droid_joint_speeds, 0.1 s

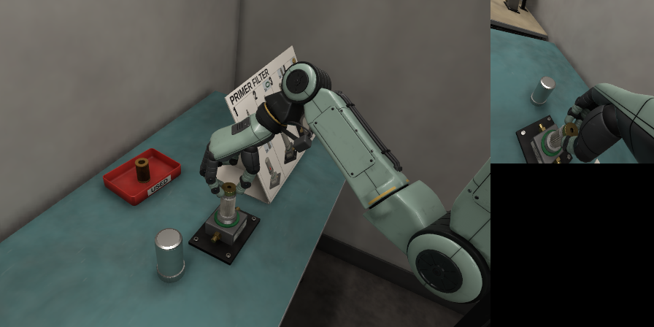R joints 41 -4 116 30 -91 -50, 447 -172 148, -1 0 -100, 96 27 -1, 21, tips 20 36 148, 31 76 149, 7 76 149, -13 49 75. Torso joints 825. Camera 326 337 636, 14 -77 -63, -96 -25 9

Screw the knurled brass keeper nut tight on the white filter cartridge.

[-0.33, -0.29, 0.28, -0.77, 0.57, 1.34, 0.95, 0.000, 0.000, 0.000, 0.000, 0.000, 0.000, 0.000, 0.000, 0.000, 0.000, 0.005, -0.018, 0.000]
